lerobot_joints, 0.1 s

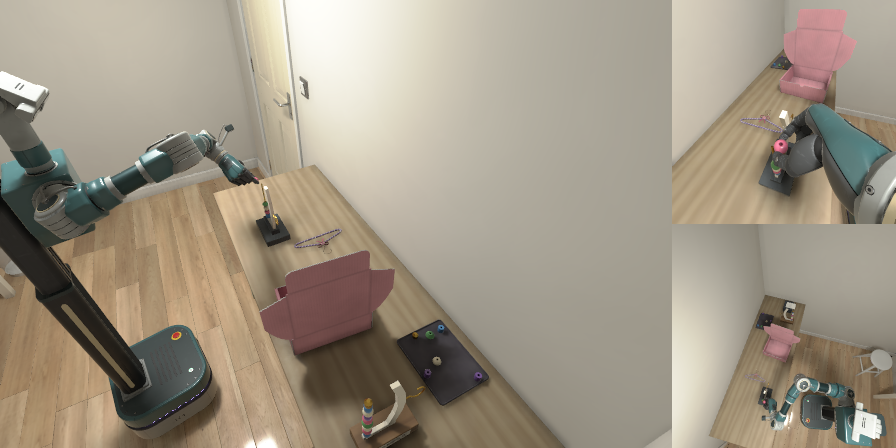R joints 107 9 -119 84 -109 100 2, 638 -59 246, 59 -9 -80, -14 -99 1, 9, tips 15 30 124, 16 63 125, 7 45 63, -10 43 55, -22 42 51. Torso joints 724. Base. Camera 238 -1206 1000, 42 63 -65, 81 -58 -4
{"j1.pos": 106.8, "j2.pos": 9.0, "j3.pos": -118.9, "j4.pos": 84.4, "j5.pos": -108.6, "j6.pos": 100.1, "j7.pos": 2.4, "grip.pos": 10, "thumb_x.pos": 15.1, "thumb_y.pos": 29.7, "thumb_z.pos": 123.7, "index_x.pos": 15.7, "index_y.pos": 63.1, "index_z.pos": 125.4, "middle_x.pos": 6.6, "middle_y.pos": 45.0, "middle_z.pos": 62.7, "ring_x.pos": -10.1, "ring_y.pos": 43.1, "ring_z.pos": 55.5, "little_x.pos": -21.9, "little_y.pos": 41.8, "little_z.pos": 51.0, "t1.pos": 724.2, "forward.pos": 0.0, "left.pos": 0.0, "turn_left.pos": 0.0}

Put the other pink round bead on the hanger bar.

{"j1.pos": 106.2, "j2.pos": 8.5, "j3.pos": -119.3, "j4.pos": 81.4, "j5.pos": -109.3, "j6.pos": 98.9, "j7.pos": 0.4, "grip.pos": 0, "thumb_x.pos": 16.0, "thumb_y.pos": 41.9, "thumb_z.pos": 120.2, "index_x.pos": 17.2, "index_y.pos": 50.8, "index_z.pos": 121.2, "middle_x.pos": 6.6, "middle_y.pos": 45.0, "middle_z.pos": 62.6, "ring_x.pos": -10.2, "ring_y.pos": 43.4, "ring_z.pos": 55.2, "little_x.pos": -21.3, "little_y.pos": 41.1, "little_z.pos": 51.2, "t1.pos": 724.3, "forward.pos": 0.1, "left.pos": -0.1, "turn_left.pos": 0.0}
